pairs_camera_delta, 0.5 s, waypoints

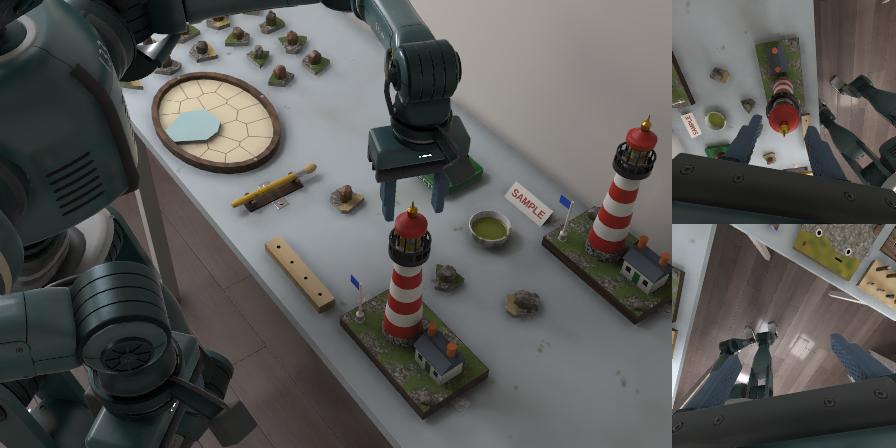R -147 205 729, 1 68 73, -26 71 -65, 110. L 97 -23 1054, 0 68 74, -97 17 -15, 54. Base. Camera 1850, -1 -68 -73

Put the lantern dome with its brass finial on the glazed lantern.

R: position x=+0 y=+0 z=+0 | L: position x=-56 y=-69 z=-25 rotation rx=-0.1 ry=+0.3 rz=+0.7 grip=+51 | base forward=-1 left=+0 turn_left=+0.0
